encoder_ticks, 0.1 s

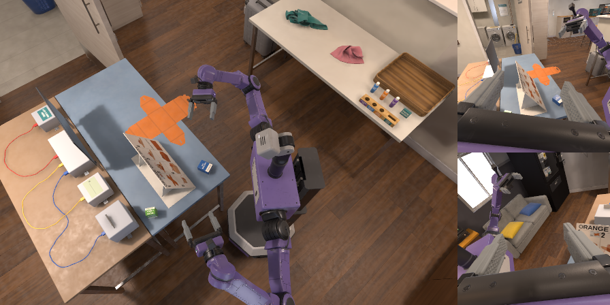R joints 126 87 98 110 138 82 -45, 368 -230 518, 18 96 -22, 93 -24 -26, 94. L joints 132 88 94 114 134 70 -63, 391 227 530, 37 -92 -17, -92 -32 -24, 94. Torso joints 695. Base. Camera 309 472 1574, -4 -44 -90, -100 7 1
3487,3037,3165,3303,3619,2981,1537,94,3553,3053,3117,3342,3578,2840,1337,94,695,0,0,2048

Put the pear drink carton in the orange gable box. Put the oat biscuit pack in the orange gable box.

3486,3037,3165,3304,3619,2980,1538,94,3553,3053,3117,3342,3578,2840,1336,94,695,2,0,2002
